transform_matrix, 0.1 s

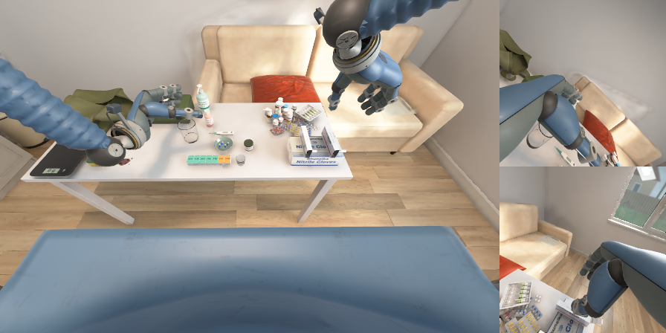R 608 -343 272, 28 -9 -96, 11 -99 12, 75, tips 27 24 198, 37 125 200, 7 126 200, -22 126 194. L 675 238 232, 57 -79 -23, -81 -58 -3, 154, tips 26 17 196, 37 -167 199, 7 -168 200, -22 -169 194. Camera 93 0 609, 59 -1 -81, -1 -100 0
right matrix: 0.955 0.107 0.277 0.608 0.136 -0.987 -0.089 -0.343 0.264 0.122 -0.957 0.272; gripper: 0.075; thumb: 0.027 0.024 0.198; index: 0.037 0.125 0.200; middle: 0.007 0.126 0.200; ring: -0.022 0.126 0.194
left matrix: 0.111 -0.811 0.574 0.675 -0.201 -0.584 -0.786 0.238 0.973 -0.028 -0.228 0.232; gripper: 0.154; thumb: 0.026 0.017 0.196; index: 0.037 -0.167 0.199; middle: 0.007 -0.168 0.200; ring: -0.022 -0.169 0.194

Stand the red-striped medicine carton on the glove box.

done
